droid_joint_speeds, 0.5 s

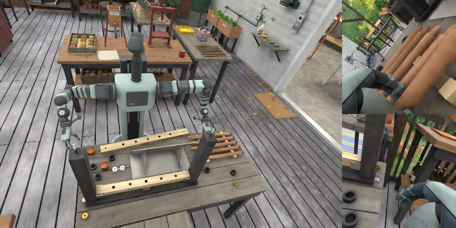R joints 123 135 77 137 68 4 -54, 300 -399 821, 21 44 -87, 91 -42 0, 65, tips 13 0 104, 20 78 105, 5 78 105, -8 34 55. L joints 149 74 -72 97 -64 1 -81, 253 548 679, 24 0 -97, -97 0 -24, 20, tips 13 -23 104, 20 -56 105, 6 -56 105, -8 -34 50. Torso joints 610. Base. Camera 1093 -147 1814, -67 29 -68, 26 95 15

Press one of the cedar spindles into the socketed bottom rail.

[0.00, 0.00, 0.00, 0.00, 0.00, 0.00, 0.00, 0.19, 0.000, 0.000, 0.000, 0.000, 0.000, 0.000, 0.000, 0.000, 0.000, 0.000, 0.000, 0.000, 0.06, -0.67, -0.04, 0.36, 0.06, -0.15, 0.42, 0.93, 0.000, 0.000, 0.000, 0.000, 0.000, 0.000, 0.000, 0.000, 0.000, 0.000, -0.002, -0.001, 0.001, 0.000, 0.000, 0.000]
